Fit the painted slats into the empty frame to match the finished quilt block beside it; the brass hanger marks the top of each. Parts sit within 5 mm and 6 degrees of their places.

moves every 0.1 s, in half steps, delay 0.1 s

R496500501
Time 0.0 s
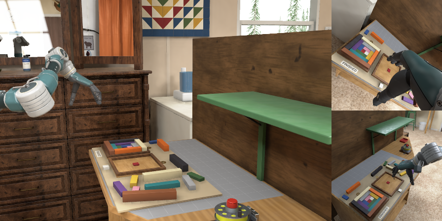C511 R410556614500600501593500536096t515488623i521606624m504606625r487607622l472604602e388538527

hold
Ri501500500r500489501l500498501
Ri502500500m501500500r500458494l502476507
R498498502m502500500r502436467l506446496
Rm502500500r503447447l507438468
Ri501500500r502475452l504460454
hold
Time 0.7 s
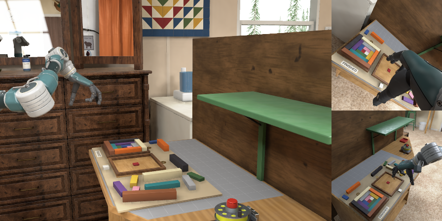C511 R410556614500600501593500536096t515488623i523606624m506606625r489544593l477552599e388538527

Rl501500485
Rr500500498l501500497
R496494501l501500498
R496480501e500482498
R496462501r500500499l500500498e499464496
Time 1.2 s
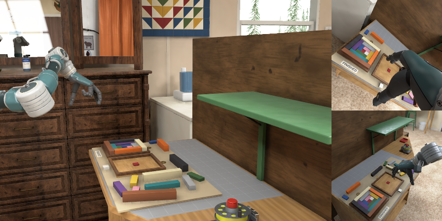C511 R410555614500600501593500536096t515488623i524605624m506606625r490540567l479539562e388537527

R496454501l500500498e497454495
R496462501e497462497
R498476500e498476498
hold
hold
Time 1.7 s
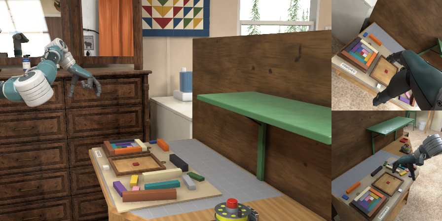C511 R409547614500600501593500536096t515488623i524605624m506606625r490540566l478539560e388529527

hold
hold
hold
B506495499
B516487497
B529477495
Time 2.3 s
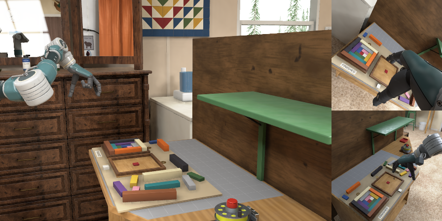C511 R410546613500600501593500536096t515488623i524605624m506606625r490540566l478539560e389529527

B539468493
B546462492
B549459491
B549459491
B546462491
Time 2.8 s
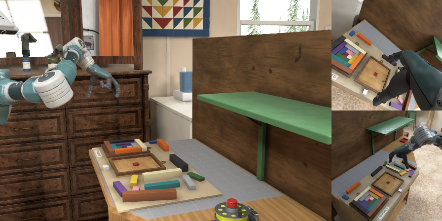C511 R435547602500600501594500533096t515488623i524605624m506606625r490540566l478539560e410529516

B540467492
B531475494
B520484496
B508493499
hold
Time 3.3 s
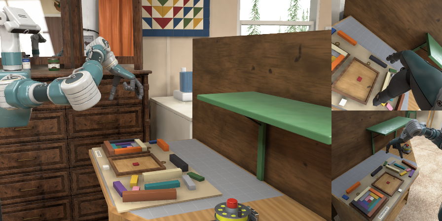C511 R458547591500600501595500531096t515488623i524605624m506606625r490540566l478539560e432529506

hold
hold
hold
hold
hold
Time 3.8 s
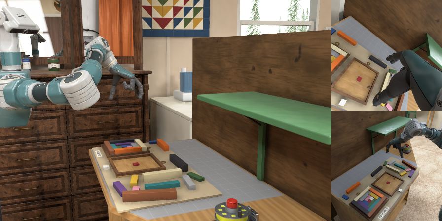C511 R457546591500600501595500531096t515488623i524605624m506606625r490540566l478539560e432529505

hold
hold
E508501
E531505
E560510
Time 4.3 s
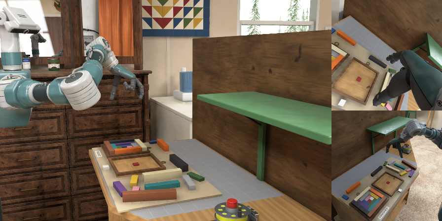C511 R458546591500600501595500531096t515488623i524605624m506606625r490540566l478539560e432529505

E581514
E580513
E558510
hold
hold
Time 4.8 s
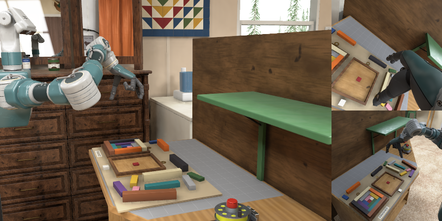C511 R458546591500600501595500531096t515488623i524605624m506606625r490540566l478539560e432529505

hold
hold
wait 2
R494514501500492500500t500502501i500495501m500498500
R490532501500484500500t500507501i500489501m500492500
R480554500500468500500t500511501i500486501m500488500
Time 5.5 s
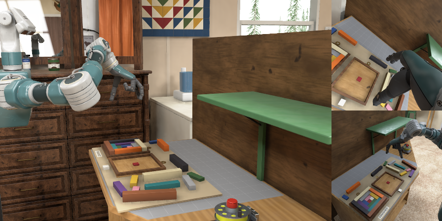C511 R457550591500600501593500536096t515490624i524600625m506604625r490540566l478539560e431531504

R472568501500456500500t500512501i500488500m500488500
R468576500500444500500t500513500i500489500m500488500
R466576500502440500500t500512500i500489500m500488500
R466576500502438500500t500512500i500489500m500488500
R466576500500438500500t500512500i500489500m500488500
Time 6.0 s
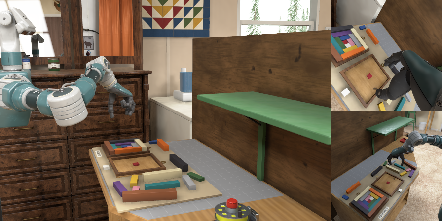C511 R450568590500600501567500575059t515509624i524581626m506584625r490540566l478539560e422541492

R466578500500438498500t500511500i500495500m500489500
R466578500502438500500i500495500m500495500
R464578500502438500500t500502500i500498500m500496500
R466576500500438500500t500499500m500499500e487516488
R466576500500438498500t500505499i500496499m500495499r500501499l501500499
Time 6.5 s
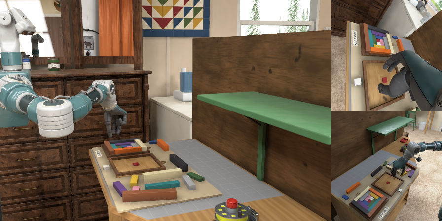C511 R442586590500600501523499597040t515519624i524574626m506574625r490540566l478539560e417546488

R468576500500440498500t500502500i500500499m500499500r500501500
R466578500500442500500t500504500i500498500m500498500
R470574498500446500500t500499500i500502500m500502500r500500501
R478562499500460500500
R484544500500474498500i500501500
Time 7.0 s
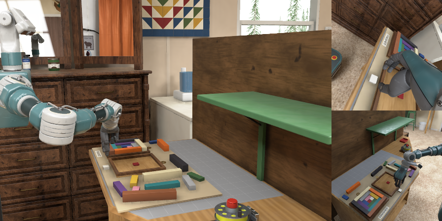C511 R435607589500600501472499596037t515521624i524573625m506573625r490540566l479539559e418554490

R490522501500488498500
hold
hold
R498498502500500500500
R500500502
R502510502
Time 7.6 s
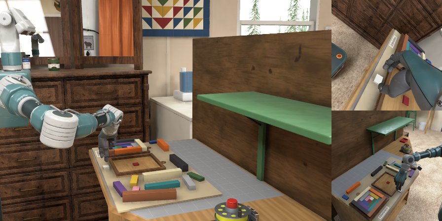C511 R434610589500600501466499594038t515520624i524573625m506574625r490540566l479539559e418555491

R502522502
R500532502
R500536502
R500532502
R498524502t500502500i500498500m500498500
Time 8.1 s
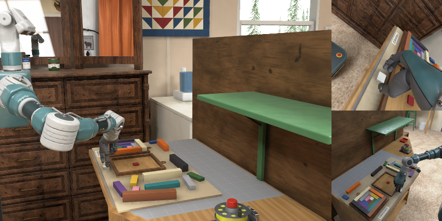C511 R435617590500600501466499594038t515520624i524573625m506574625r490540566l479539559e418558492

R498516500500500500500t500508500i500492500m500492500
R498508500t500511500i500489500m500489500
Rt500502500i500499500m500499500
R498500502t500508498i500497499m500497499r500500498l500500499
Rt501513496i499495498m500496498r500500497l500500497
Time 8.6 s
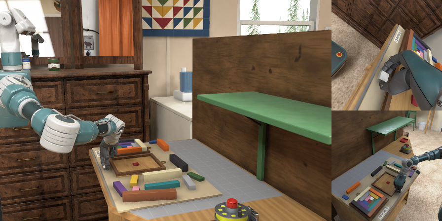C511 R435620590500600501466499594025t515527624i524566625m506567625r490540566l479539559e418559492

Rt501517495i499492498m500492497l501500497
Rt501514496i499492498r500500497
Rr500500497l501501497
hold
Rr500500497
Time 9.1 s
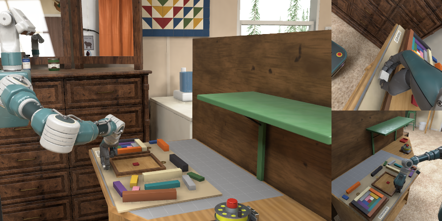C511 R435620590500600501466499594021t515530623i524565625m506566624r490540561l479540555e418559492

R496498503r500501497l500500498
R494498503
hold
Rr500501498l500501498
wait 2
R498488502r499501499l500501499
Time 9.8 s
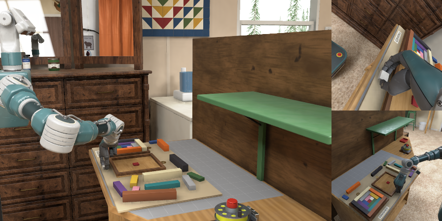C511 R434620590500600501466499594021t515530623i524565625m506566624r490542557l479541551e418559492

R498476502
R504464500500508500500
R512460501500518500500
R522468501500534500500
R532484502500548500500e490482485
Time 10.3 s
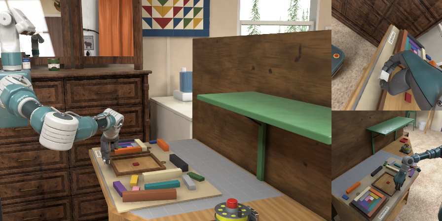C511 R436613590500600501474499597021t515530623i524565625m506566624r490542556l478542551e418557491

R538496501500556500500e490484487
R542498501500560500500
R542500501500562500500
R542500503500562500500
R542500501500562500500
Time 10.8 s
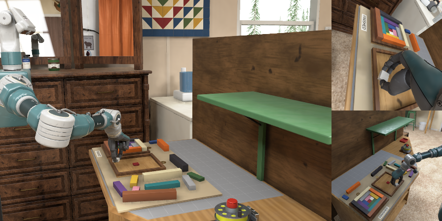C511 R447612590500600501525499597021t515530623i524565625m506566624r490542556l478542551e416554488

R542498503500564500500
R542498501500564500500
R542498501500564500500
R542500501500562500500
R542500501500562500500
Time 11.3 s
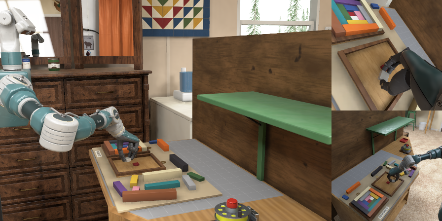C511 R459612590500600502576499565021t515530623i524565625m506566624r490542556l478542551e419559493

R540502501500560500500
R536502502500554500500e524514533
R526504503500540500500e519510526
R516502502500526500500
R504502500500514500500
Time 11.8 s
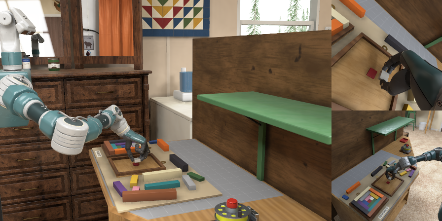C511 R467613590500600503595500532021t515530623i524565625m506566624r490542556l478542551e423563499

R500498500
hold
hold
R496506502498498500500
R496512502
R494518501498500500500
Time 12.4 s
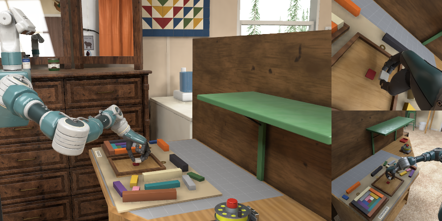C511 R468613590500600502596500528021t515530623i524565625m506566624r490542556l478542551e424564500

R496518502
R496516503
R495512507
R495508505
R498506504
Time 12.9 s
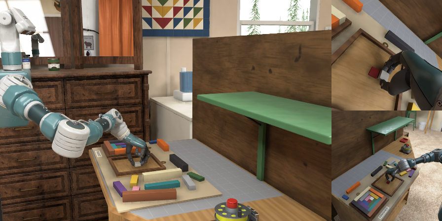C511 R467617590500600502596500528021t515530623i524565625m506566624r490542556l478542551e423566501

Rt503514496r500501499
hold
hold
R498500502t501507498i499496499m500497499
Rt499500500i500499500m500500501r500499500
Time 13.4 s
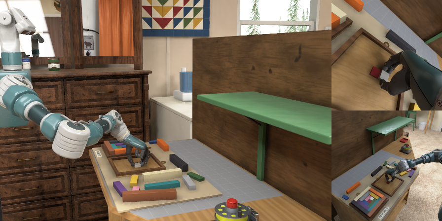C511 R467618590500600501596500528021t515530623i524565625m506566624r490543556l478542551e423566501

Rt500499500i500501500m500501500
Rt500499500i500502500m500502500
R498498500t500498500i500503500m500502500
R498494500t500498500i500503500m500503500
R498486502
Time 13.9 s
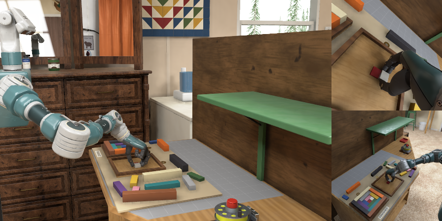C511 R467618591500600501596500528025t515528624i524567625m506568625r490542556l478542551e423566502

R498476500t500497500i500502500r500498503l501498502
R500462496500504498500t500497500m500501500r500499506l501498505
R506452487500512500500t500495500i500503500m500503500r500499505
R514460471500528500500t500496501
R522474454500542500500r500500502l500500504
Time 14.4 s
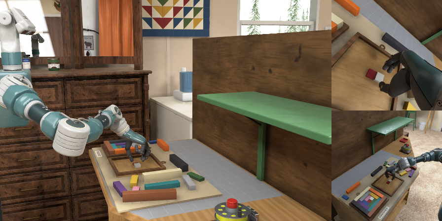C511 R468610589500600502597499522034t515523624i524571625m506572625r490541561l479540555e424563501

R528490439498552500500r500500502
R532496431498558500500t500499500i500501500r500500502l500500504e499492494
R535500430500562500500r500500502l500500502
R536498432500562500500r500500502
R535498430498562502500r500500502
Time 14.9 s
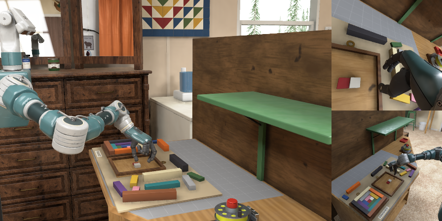C511 R476608572501600502597500474038t515520624i524573625m506573625r490541564l478539559e423562499

R535498430498562502500
R532500431498562500500
R532500431498562500500
R534500432498562500500e509498511
R535500430498562500500
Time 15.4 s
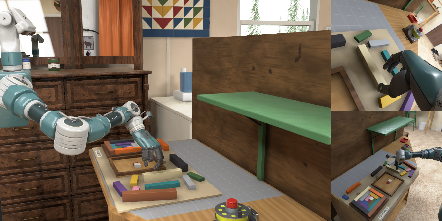C511 R485608556500600501573501431038t515520624i524573625m506573625r490541566l478539560e424563501

R532504433498558500500
R527508441498554500500
R521506456500540500500
R514504471500526498500
hold
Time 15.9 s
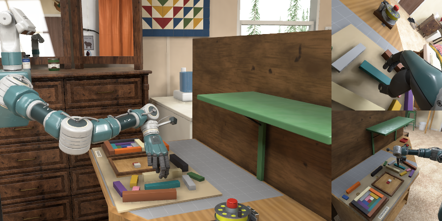C511 R493610540500600501532501405038t515520624i524573625m506573625r490541566l478539560e426564504

R498498498498504500500
hold
hold
R500508502
R500520504500498498500
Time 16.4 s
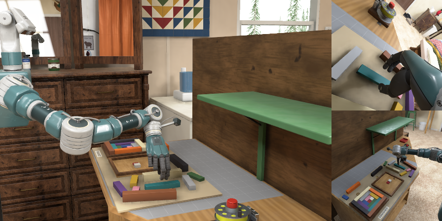C511 R494610538500600500527500404038t515520624i524573625m506573625r490541566l478539560e427564505

R498528504
R498530502
R498526502
R498522502t500503500i500498500m500498500
R498512502t500505500i500493500m500493500
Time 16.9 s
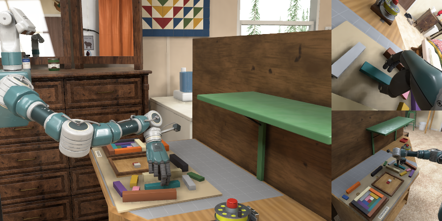C511 R494617539500600501528500404038t515520624i524573625m506573625r490541566l478539560e426567505

R498506502i500491500
Rt500504500i500496500m500496500
R496500502t500504500i500496500m500496500
Rt500504500
Rt500501500i500500501m500501500
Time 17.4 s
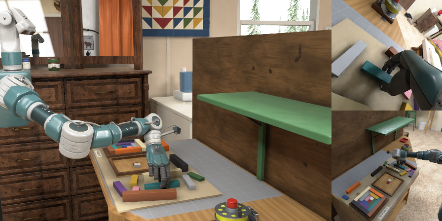C511 R494619539501600501528500404025t515526624i524566625m506566625r490541566l478539560e426568506

Rt501507498i499498499m500498499r500500499l501500499
Rt501513496i499495498m500495498r500500497l501500497
Rt502516495i499492497m500493497
R498496500t501514496r500500497
R500494500t501514496i499491498m499492498r500500497l501500498
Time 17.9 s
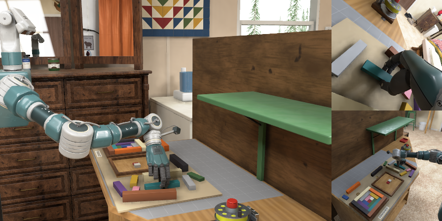C511 R494619539500600501528500404021t515529624i524565625m507565624r490540563l479539557e426568506

R502494498l501500498
R506496497r500500497l500500498
R513496493i499492498m500493497l500500498
R515498492r500501497l500500498
R513500492
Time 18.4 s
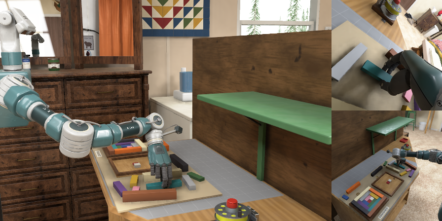C511 R496618537500600501528500404020t515529624i524564625m506564625r490540559l479540554e426567506

R509502495t501511497i499494498m500495498l500500499e506492503
R504502498t500504499i500498499m500498499r500500501
Rt500499500i500501500m500501500r500499501l500500501
R498500500t500499500i500501500
Rt500498500i500502500m500502500
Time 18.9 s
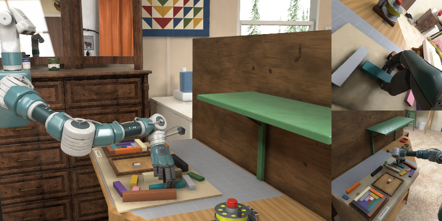C511 R498619536501600501528500404024t515527624i524566625m507566625r490540559l478540554e427566507

Rt500498500i500503500m500502500
Rt500496500i500504500m500504500
Rt500497500i500504500m500504500r500500502l500500501
Rr500500503l500500502
Rt500499500r500500504
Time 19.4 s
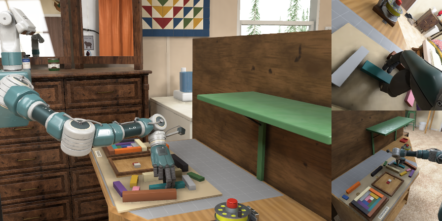C511 R498619536501600501528500404032t515524624i524570625m507570625r490540560l478539555e427566506

Rr500500504
Rt500499500r500501503l500500502
R498496502r500500502
Rr500500502
R498494502l501500502
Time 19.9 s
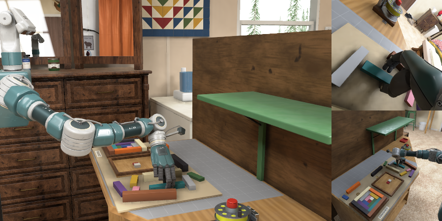C511 R498619536501600501528500404033t515523624i524571625m507571625r490540565l478539557e427566506

R498488502
R498476502l501500502
R496462502500498500500
R492456501500492500500
R482462498500480500500
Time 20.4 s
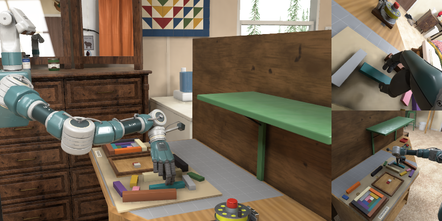C511 R498613536500600501529500404033t515523624i524571625m507571625r490540566l479539560e427565506

R472478497500468500500
R460492495500454500500
R454496496500446500500
R450498496500442500500
R450498498500442500500
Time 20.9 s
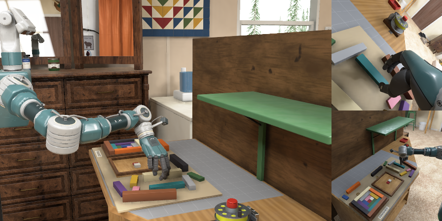C511 R490609535501600500560500420033t515523624i524571625m507571625r490540566l479539560e420560494

R450500498500440500500
R450500496500440500500
R452500496500442500500
R452500496500442500500
R456500497502446500500
